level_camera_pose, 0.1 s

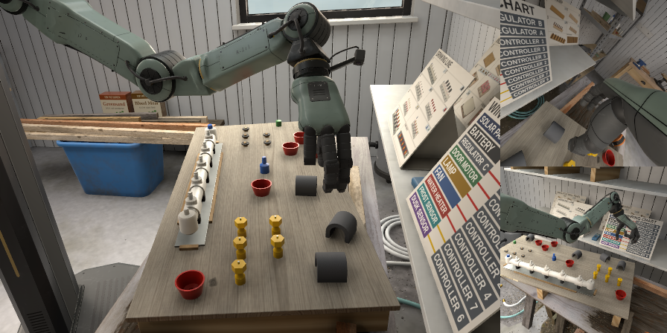R 120 318 613, 0 100 1, 3 1 -100, 76, tips 20 8 149, 31 103 150, 8 104 150, -14 49 79. Base. Camera 1264, -3 44 90, 100 7 0
R530579403500600501503501400076t500500500i500500500m500500500r500500500 B500500500

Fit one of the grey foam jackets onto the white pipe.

R533582399500600501495501400076t500499500r501500500
